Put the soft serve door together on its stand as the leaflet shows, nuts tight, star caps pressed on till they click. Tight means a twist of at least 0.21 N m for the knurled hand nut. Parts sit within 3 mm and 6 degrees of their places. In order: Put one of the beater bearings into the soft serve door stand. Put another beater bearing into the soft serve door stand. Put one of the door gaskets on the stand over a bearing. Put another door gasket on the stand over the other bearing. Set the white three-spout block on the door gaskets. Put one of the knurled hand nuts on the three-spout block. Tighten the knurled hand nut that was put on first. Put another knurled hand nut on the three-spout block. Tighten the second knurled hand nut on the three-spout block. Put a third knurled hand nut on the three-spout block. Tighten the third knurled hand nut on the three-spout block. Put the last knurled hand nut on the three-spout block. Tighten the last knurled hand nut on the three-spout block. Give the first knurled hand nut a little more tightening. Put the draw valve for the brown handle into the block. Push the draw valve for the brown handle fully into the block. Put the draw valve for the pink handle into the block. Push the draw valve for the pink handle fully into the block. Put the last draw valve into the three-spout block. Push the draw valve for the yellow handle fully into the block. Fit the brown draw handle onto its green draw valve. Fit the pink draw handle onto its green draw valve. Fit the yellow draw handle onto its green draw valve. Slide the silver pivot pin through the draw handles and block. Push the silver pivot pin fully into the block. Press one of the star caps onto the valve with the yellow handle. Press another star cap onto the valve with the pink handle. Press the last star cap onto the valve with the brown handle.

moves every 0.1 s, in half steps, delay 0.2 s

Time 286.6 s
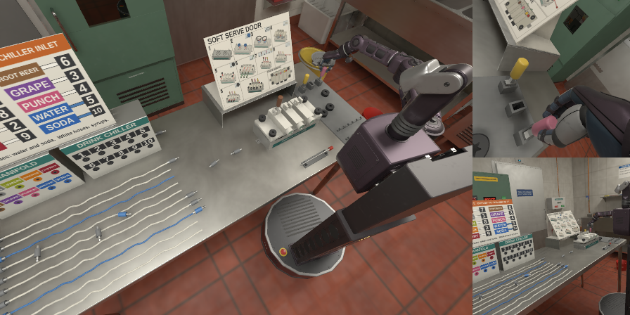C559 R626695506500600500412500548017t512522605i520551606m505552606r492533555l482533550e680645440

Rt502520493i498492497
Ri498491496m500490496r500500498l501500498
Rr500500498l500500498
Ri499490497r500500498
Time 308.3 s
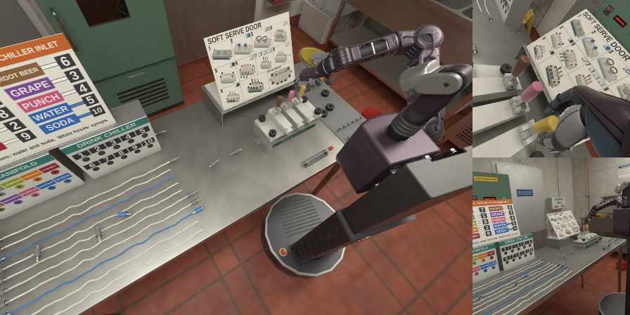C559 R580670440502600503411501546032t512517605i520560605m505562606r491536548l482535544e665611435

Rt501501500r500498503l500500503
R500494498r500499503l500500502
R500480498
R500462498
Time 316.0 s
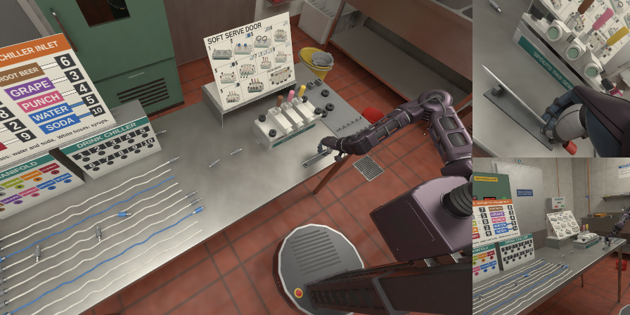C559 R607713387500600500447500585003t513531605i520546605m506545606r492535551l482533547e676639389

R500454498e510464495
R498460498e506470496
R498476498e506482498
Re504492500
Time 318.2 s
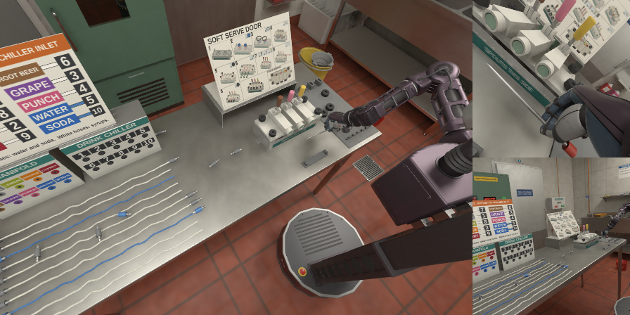C559 R616703412500600500447500585003t513531605i520546605m506545606r492535551l482534546e686630414

hold
R498484496
R498466498
R498442504
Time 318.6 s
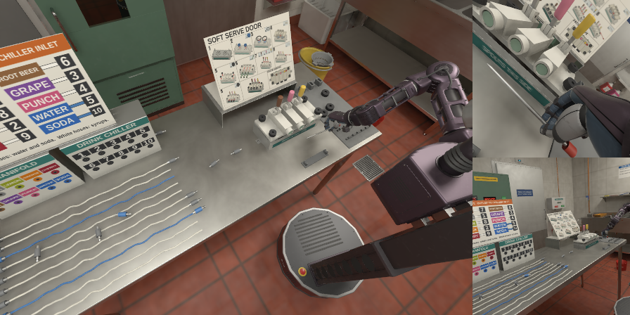C559 R616703413500600500447500585003t513531605i520546605m506545606r492535551l482534546e687630414

R499430514
R497428542e525452484
R498438574e527462486
R498454596e523482492
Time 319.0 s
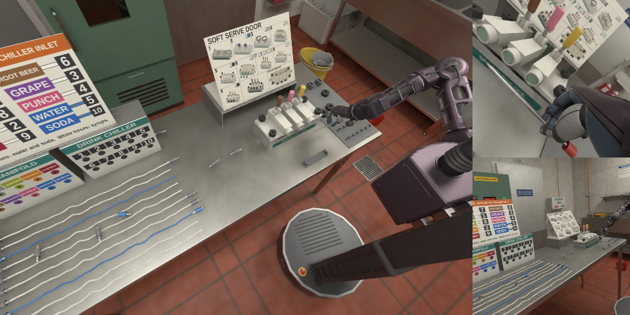C559 R616693415500600500447500585003t513531605i520546605m506545606r492535551l482534546e689623413

R499468608e514500499
R497476615e502506502
R497478615e492510505
R497480609e484512505
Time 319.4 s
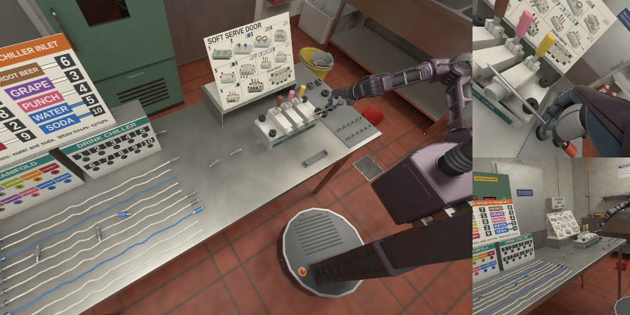C559 R616683432501600500447501585003t513531605i520546605m506545606r492535551l482534546e694619411

R496486601
R490510577
R486534547
R485542517
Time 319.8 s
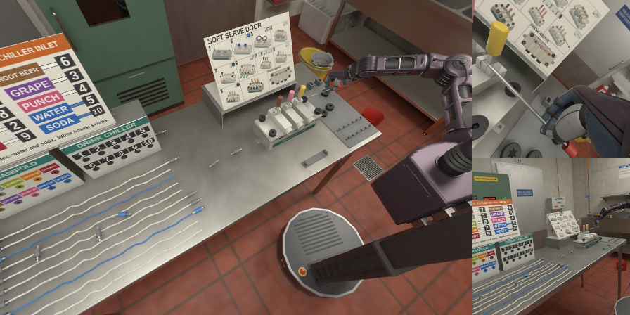C559 R616679455500600499447501585003t513531605i520546605m506545606r492535551l482534546e691621412

R490532499
R493518493
R496508494
hold
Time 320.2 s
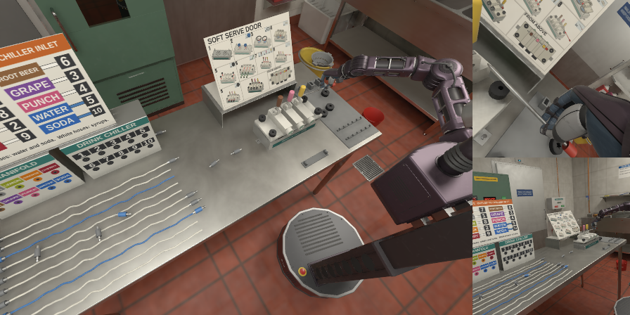C559 R614686461500600500447501585003t513531605i520546605m506545606r492535551l482534546e686627414

hold
hold
R498498498500494502500
R494498498498482504500
R492498499498478504500
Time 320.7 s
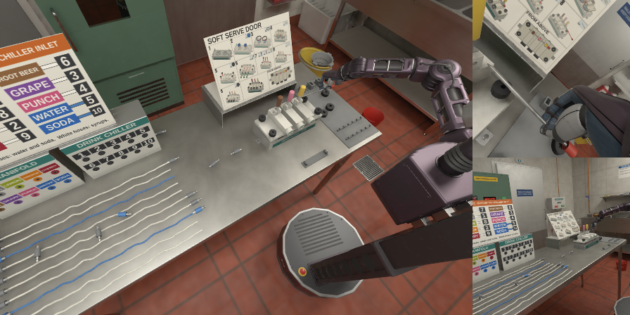C559 R613687461500600500447500585003t513531605i520546605m506545606r492535551l482534546e686628414

hold
R494498496
R491498493
R489498493
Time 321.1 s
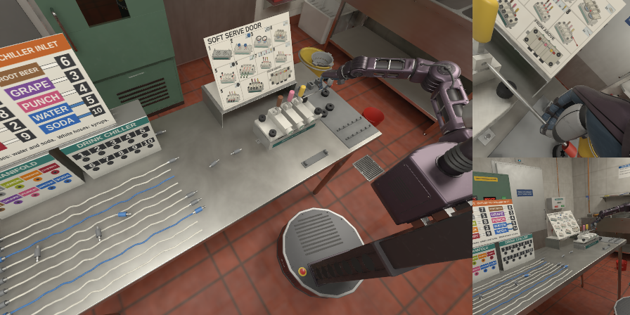C559 R612687461498600499438500579003t513531605i520546605m506545606r492535551l482534546e687630414

R489498493t499507498m499497499r500500499
R489500493e492494499
R500498498
hold
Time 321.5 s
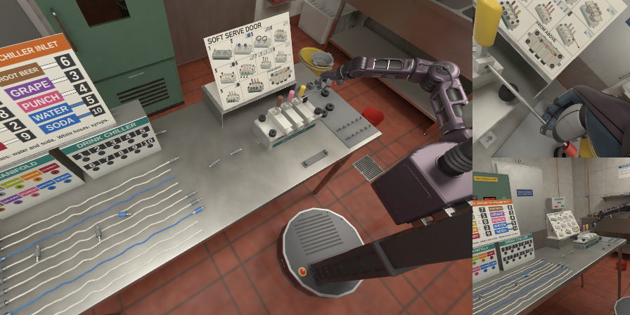C559 R611687461498600499438500579003t513531605i520546605m506545606r492535551l482534546e686630414

R502498498
hold
hold
Rt502507498i499497499m500496498
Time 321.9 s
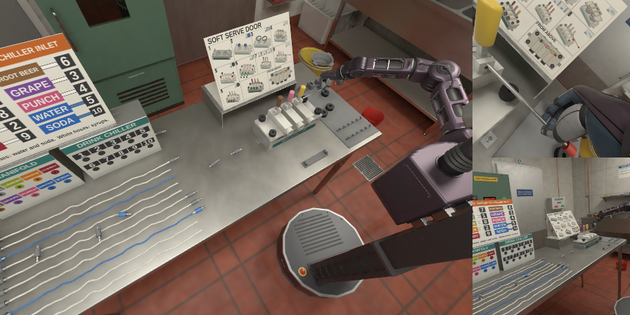C559 R611687460498600499438499579003t511531605i520546605m505546606r492535550l482534546e686629414

R500498498
R504498500
R510498503
R510498503
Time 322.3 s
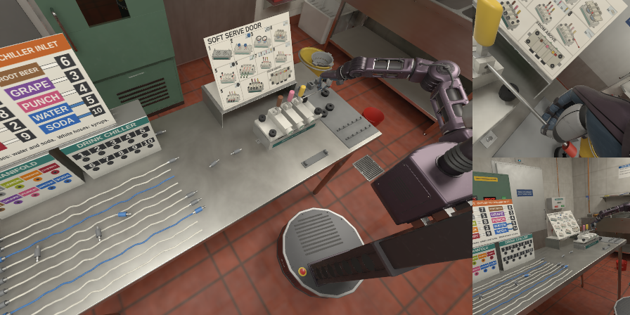C559 R611687460498600499438500579003t512531605i520547605m505545606r492535550l482534546e686629414

R504498502
hold
hold
hold
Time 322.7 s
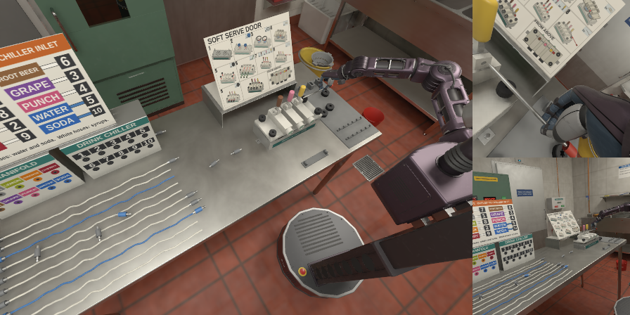C559 R613687461498600499438499579003t512531605i520547605m505545606r492535550l482534546e687629414

R498498496502500498500
R497500490503504492500
R497500488505506490500
R497498490
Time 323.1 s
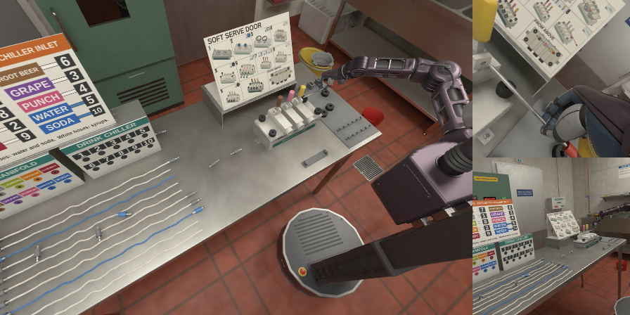C559 R613687461498600499438500579003t512531605i520547605m505545606r492535550l482534546e687629414

R498498494
R494498494
R491498493
R489498493
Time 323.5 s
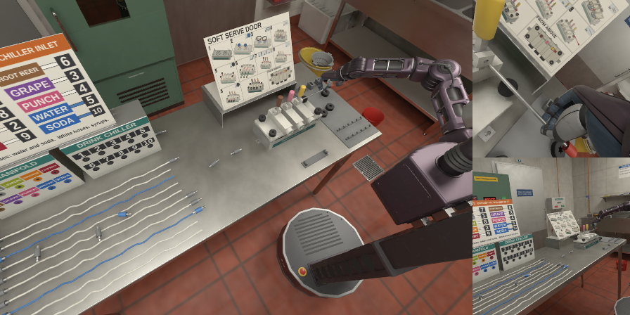C559 R612687460503600502440501580003t512531605i520547605m505545606r492535550l482534546e686627414

R489498491
R489500491
R489500491
R489498491
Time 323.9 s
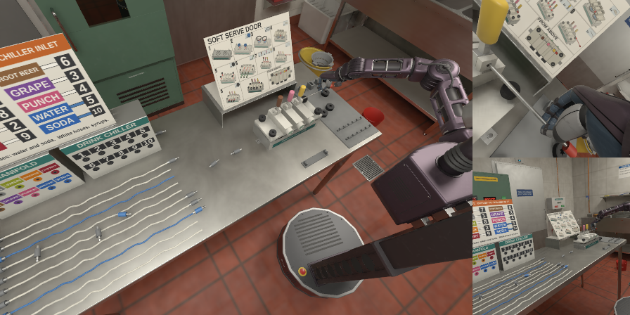C559 R611687459503600501440501580003t512531605i520547605m505545606r492535550l482534546e684627414

R489498493
R494498494
hold
hold
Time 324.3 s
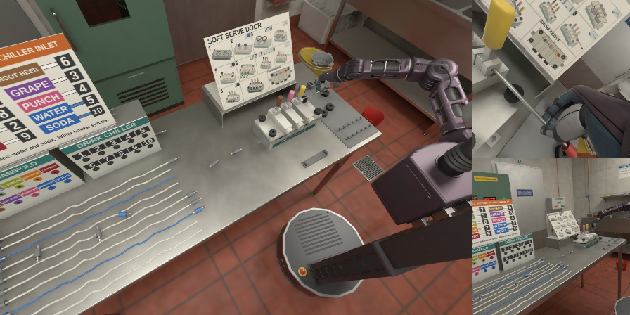C559 R609687458503600501440501580003t512531605i520547605m505545606r492535550l482534546e683627414

R489498491
R479498484
R470498480
R468500478
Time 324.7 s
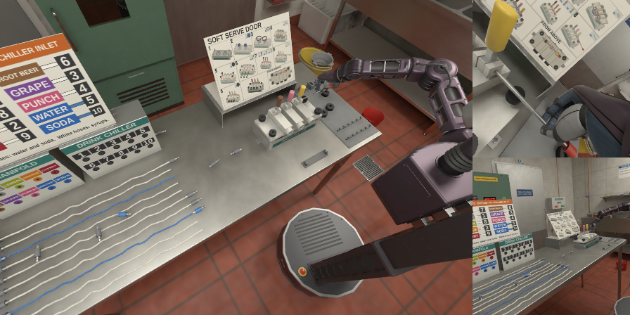C559 R607687457503600501440501580003t512531605i520547605m505545606r492535550l482534546e682627414

R468500478
R468498478
R468498478t502507498
R468498478
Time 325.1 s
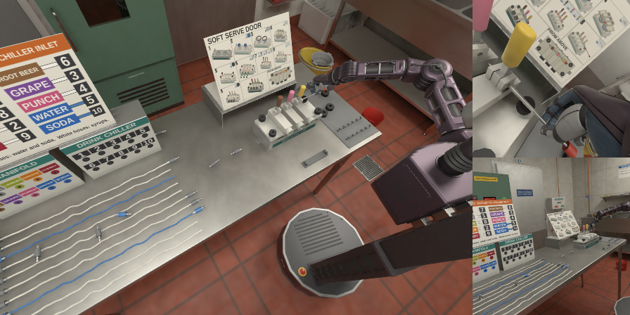C559 R601687453503600502440501580003t512531605i520547605m505545606r492535550l482534546e678627414

R468500478
R468498480
R468498478
R470498478
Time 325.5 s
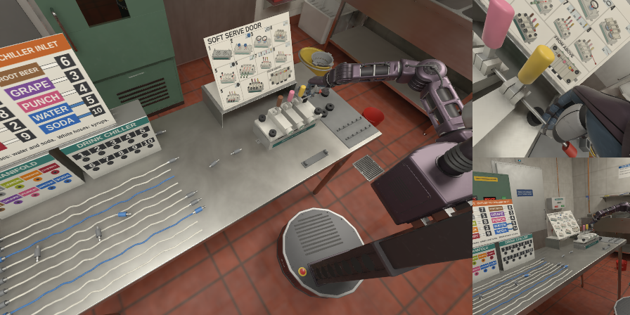C559 R595687449503600501440501580003t513531605i520547605m505545606r492535550l482534546e673627413

R472500480
R477500484
R485498489
hold
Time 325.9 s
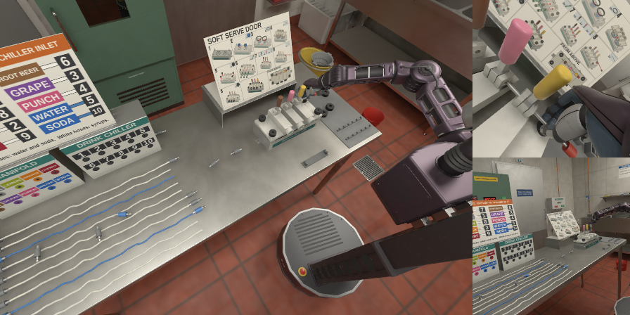C559 R589687446503600501440501580003t513531605i520547605m505545606r492535550l482534546e668628412

hold
hold
hold
hold
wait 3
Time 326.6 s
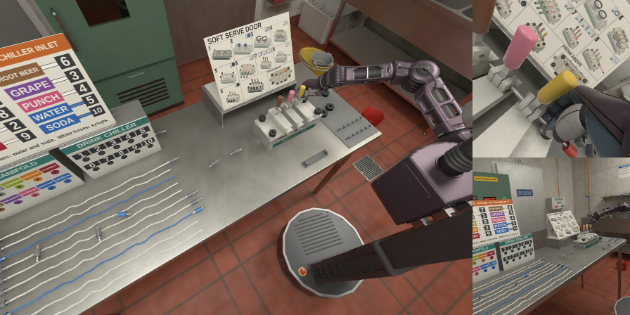C559 R588687445503600501440501580003t513531605i520547605m505545606r492535550l482534546e666628412

Rt501504499i500498499m500497499
Rt500501500i500499500m500499500
Rt500498500i500502500m500502500
Rt500496500i500504500m500504500
Rt500494500i500507500m500509500r500500501
Rt500489499i500512500m500514499r500500502l500500501
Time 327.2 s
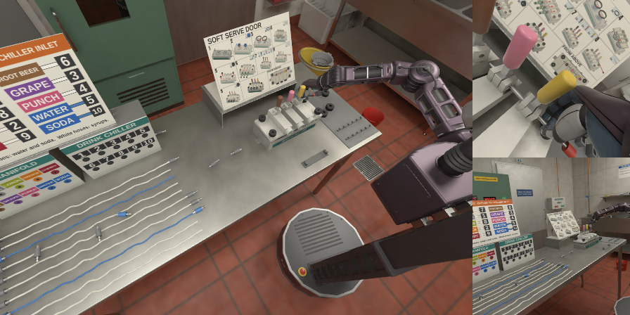C559 R588687445503600501440501580005t513529605i520548605m505546606r492535550l482534546e666628412

Rt500491499i500509500m500511499r500500503
Rt500494499l500500501
Rt500498500l500500501
Rr500500502l500500501
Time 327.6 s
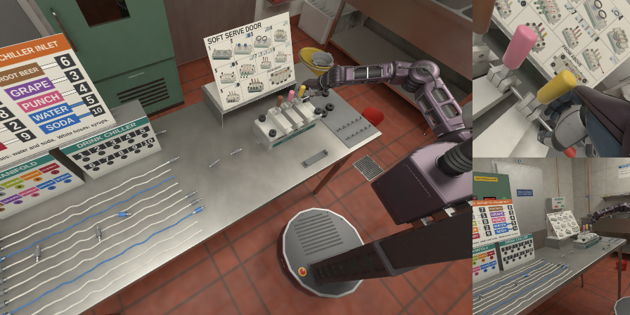C559 R588687445503600501440501580027t513520604i520558605m506559605r492535552l482534547e666628412

Rl500500501
Rl500500501
R504500500r500499501l501499502
R517500509e514492501
R536498521
R559498535
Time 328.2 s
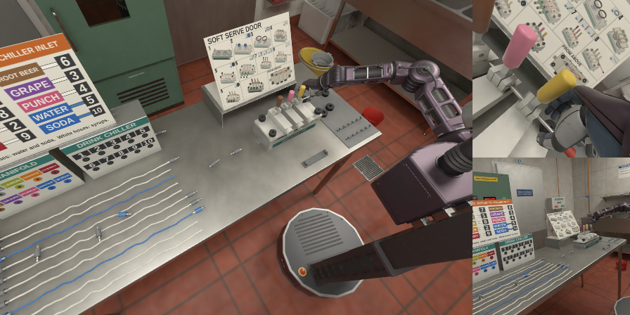C559 R589687445503600501440501580029t513519604i520559605m506560605r492534555l482533549e666628412

R575500540
R581500536
R572500522
R544500498e542488499
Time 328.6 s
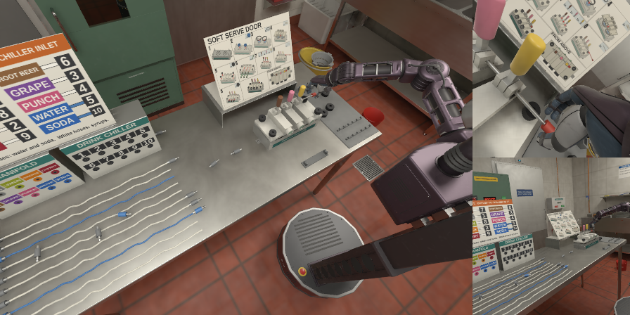C559 R601687453503600502440500580029t513519604i520559605m506560605r492534555l482533550e675627413

R517502481e518490499
R492500475e498492498
R476500476
R466498477
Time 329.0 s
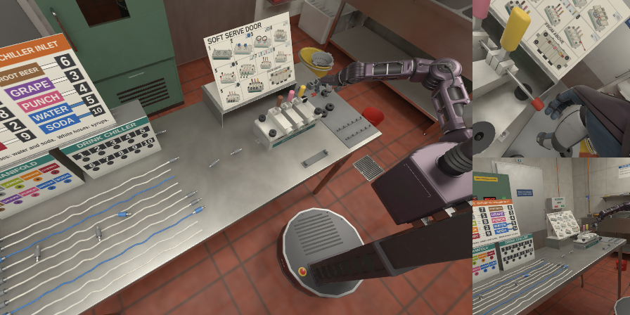C559 R609688452503600502440500580029t513519604i520559605m506560605r492534555l482533550e685626414

R460498475
R458498471
R458498471
R460498473
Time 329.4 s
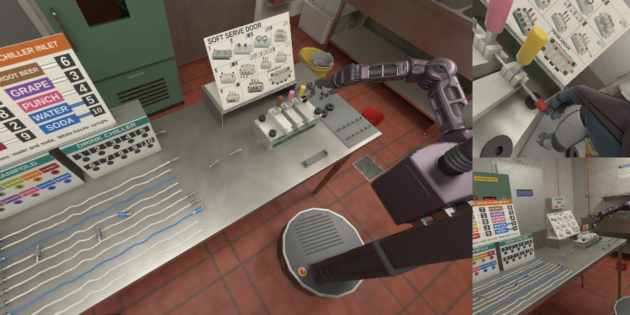C559 R603688448503600501440501580029t513519604i520559605m506560605r492534555l482533550e680626414

R466498477
R474498482
R483498487
R487498491
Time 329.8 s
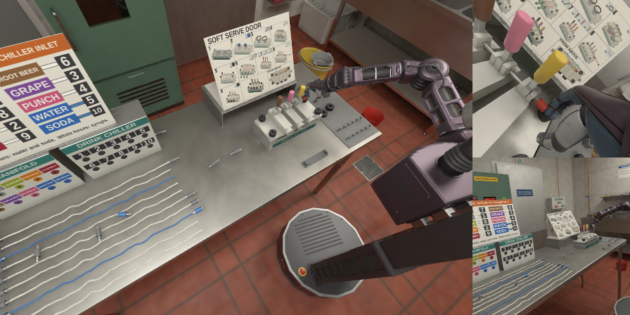C559 R595688444503600501440501580029t513519604i520559605m506560605r492534555l482533550e674626413

R489498493
R494498494
hold
Ri501501500
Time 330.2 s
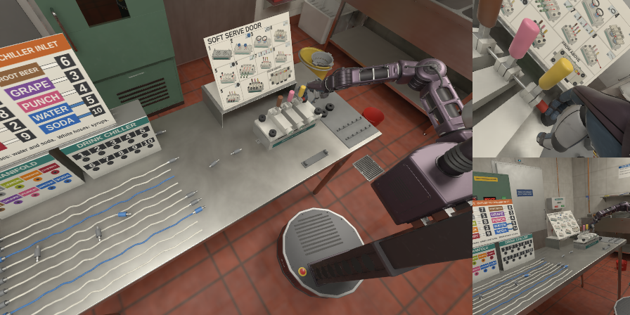C559 R593687443503600501441501580028t513519604i519559605m506560605r492534555l482533550e671626413

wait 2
R502488498i501501500e502488498
R508474501
R529472510498494502500i501501501
R554480518494488506500t500498500i500503500m500502500
R570510521489480511500t500487500i500513500m500513500
